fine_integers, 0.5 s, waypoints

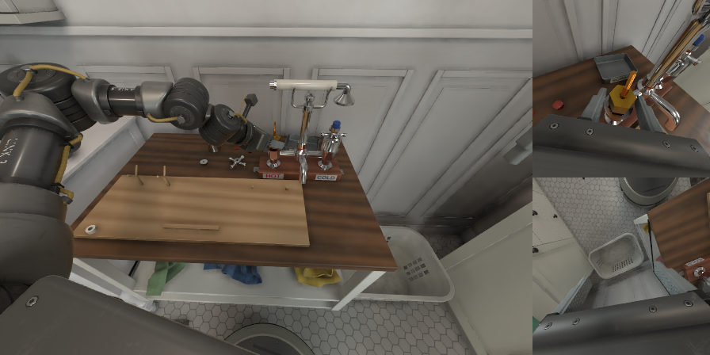R 473 -359 272, 0 0 -100, 0 100 0, 110. L 621 139 127, 70 -46 -55, -55 -84 0, 51. Base. Head 16 44. Camera 129 24 456, 69 20 -70, 28 -96 0
47257,-35877,27168,0,31383,41,11000,62141,13937,12655,24427,-7282,13135,5066,0,0,0,2787,7710

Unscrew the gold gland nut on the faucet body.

47253,-35980,27129,5,31381,45,11000,62351,14034,12872,16279,-15987,8956,5066,-9,0,5,2781,7709
